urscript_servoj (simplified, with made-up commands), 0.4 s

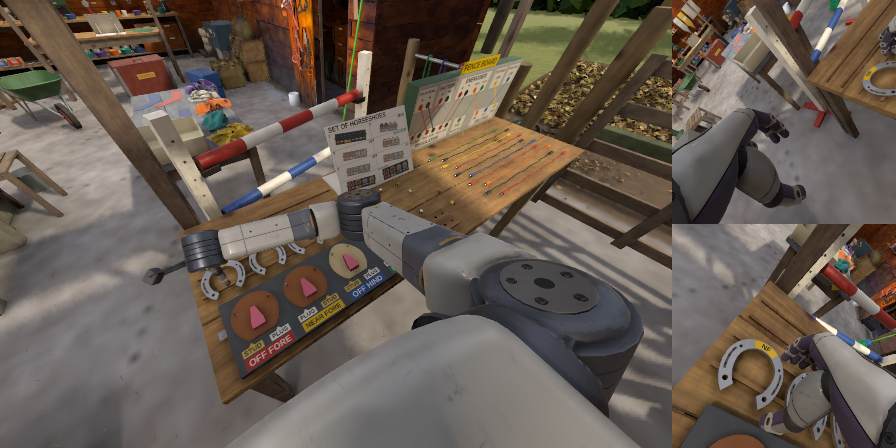R joints 64 12 -83 91 29 -83 79, 564 43 969, -2 0 -100, 100 0 -2, 78, tips 15 0 124, 21 92 125, 4 95 125, -13 94 122, -28 94 107. L joints 69 81 -62 106 86 -61 4, 530 399 1147, 0 0 -100, -94 34 0, 67, tips 15 -6 124, 24 -87 126, 6 -88 125, -10 -41 66, -22 -39 60. Torso joints 814. Base. Camera 115 -44 1524, 55 -37 -75, -55 -83 0
right: servoj([1.1167, 0.2178, -1.4567, 1.5891, 0.5137, -1.4534, 1.3760])
right: rq_move(47)
right: set_thumb([0.015, 0.000, 0.124])
right: set_index([0.021, 0.092, 0.125])
right: set_middle([0.004, 0.095, 0.125])
right: set_ring([-0.013, 0.094, 0.122])
right: set_little([-0.028, 0.094, 0.107])
left: servoj([1.2114, 1.4186, -1.0902, 1.8451, 1.5096, -1.0584, 0.0692])
left: rq_move(78)
left: set_thumb([0.015, -0.006, 0.124])
left: set_index([0.024, -0.087, 0.126])
left: set_middle([0.006, -0.088, 0.125])
left: set_ring([-0.010, -0.041, 0.066])
left: set_little([-0.022, -0.039, 0.060])
set_torso([0.814])
set_base([0.000, 0.000, 0.0000])

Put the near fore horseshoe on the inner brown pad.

right: servoj([1.1322, 0.0510, -1.4469, 1.1101, 0.5850, -1.2011, 1.1815])
right: rq_move(142)
right: set_thumb([0.015, 0.020, 0.124])
right: set_index([0.021, 0.073, 0.125])
right: set_middle([0.004, 0.074, 0.125])
right: set_ring([-0.013, 0.074, 0.122])
right: set_little([-0.028, 0.079, 0.109])
left: servoj([1.2117, 1.4199, -1.0899, 1.8473, 1.5099, -1.0583, 0.0702])
left: set_index([0.024, -0.087, 0.125])
left: set_little([-0.021, -0.039, 0.059])
set_base([0.000, 0.000, 0.0002])
